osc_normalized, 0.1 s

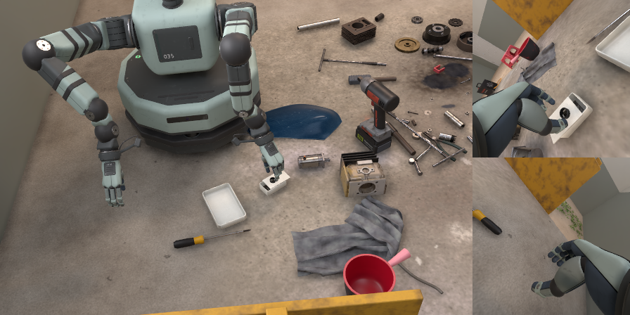R 543 -202 173, 7 0 -100, 100 0 7, 53, tips 13 6 104, 17 72 105, 3 72 105, -11 72 102. L 418 265 63, 0 0 -100, -86 -50 0, 21, tips 13 -16 105, 13 -63 105, 5 -37 63, -8 -34 55. Camera 1551 200 1323, -70 -3 -72, 5 99 -9

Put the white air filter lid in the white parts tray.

[-0.004, -0.003, 0.001, 0.000, 0.000, 0.000, -0.31, 0.000, 0.000, 0.000, 0.000, 0.000, 0.000, 0.000, 0.000, 0.000, 0.000, 0.000, 0.000, 0.000, 0.000, 0.000, 0.000, 0.000, 0.000, 0.47, 0.000, 0.000, 0.000, 0.000, 0.000, 0.000, 0.000, 0.000, 0.000, 0.000, 0.000, 0.000]
